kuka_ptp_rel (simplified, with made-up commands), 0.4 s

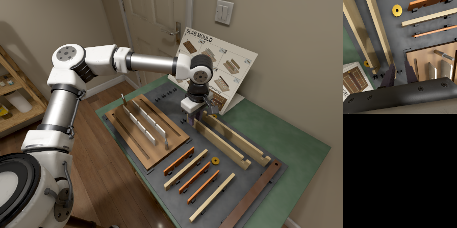R joints -57 109 90 106 72 86 42, 720 20 117, -1 1 -100, -100 0 1, 26. Torso joints 602. Base. Camera 412 -240 596, 40 53 -74, 77 -64 -4

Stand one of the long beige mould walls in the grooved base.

PTP_REL {A1 15.42, A2 -1.55, A3 3.61, A4 -14.79, A5 0.71, A6 1.51, A7 -0.36}
